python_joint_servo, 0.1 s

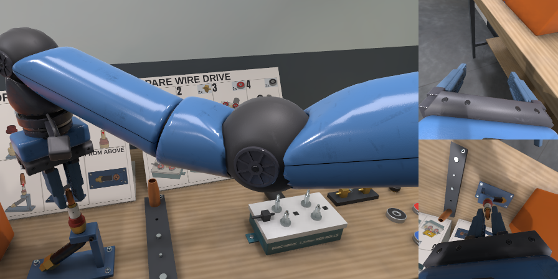R joints -35 64 44 0 -107 22, 620 162 175, 1 1 -100, -22 98 1, 18. L joints 10 -26 121 -33 -48 -139, 411 368 -19, 63 53 -57, 64 -77 0, 94. Torso joints 618. Base. Camera 177 168 479, 74 -48 -47, -54 -84 -1
right.servo_j([-0.608, 1.115, 0.770, 0.005, -1.870, 0.392])
right.gripper.move(0.018)
left.servo_j([0.181, -0.456, 2.109, -0.571, -0.842, -2.425])
left.gripper.move(0.094)
torso.move(0.618)
base.move(0.000, 0.000, 0.000)

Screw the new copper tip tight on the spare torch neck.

right.servo_j([-0.606, 1.118, 0.765, 0.013, -1.872, -0.084])
